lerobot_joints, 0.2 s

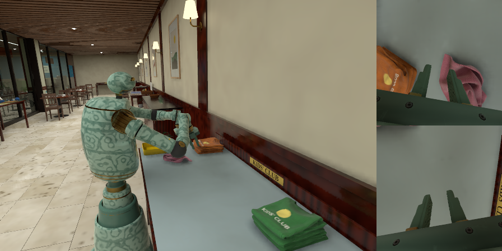R joints 62 19 -55 104 88 -134 18, 529 -86 179, 37 0 -93, 93 2 37, 29. L joints 80 21 -78 101 92 -115 25, 524 58 179, 37 1 -93, -93 -3 -37, 31. Torso joints 324. Base. Camera -31 -1388 659, 36 91 -23, 93 -37 -3
{"right_j1.pos": 62.4, "right_j2.pos": 19.4, "right_j3.pos": -55.3, "right_j4.pos": 103.8, "right_j5.pos": 88.4, "right_j6.pos": -133.5, "right_j7.pos": 18.0, "right_grip.pos": 26, "left_j1.pos": 80.5, "left_j2.pos": 21.3, "left_j3.pos": -78.4, "left_j4.pos": 101.4, "left_j5.pos": 92.0, "left_j6.pos": -114.7, "left_j7.pos": 24.8, "left_grip.pos": 28, "t1.pos": 323.5, "forward.pos": 0.0, "left.pos": 0.0, "turn_left.pos": 0.0}

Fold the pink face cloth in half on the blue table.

{"right_j1.pos": 62.4, "right_j2.pos": 19.4, "right_j3.pos": -55.3, "right_j4.pos": 103.8, "right_j5.pos": 88.3, "right_j6.pos": -133.4, "right_j7.pos": 17.8, "right_grip.pos": 26, "left_j1.pos": 80.5, "left_j2.pos": 21.2, "left_j3.pos": -78.4, "left_j4.pos": 101.3, "left_j5.pos": 92.0, "left_j6.pos": -114.7, "left_j7.pos": 24.8, "left_grip.pos": 28, "t1.pos": 323.5, "forward.pos": 0.9, "left.pos": 41.4, "turn_left.pos": 0.2}
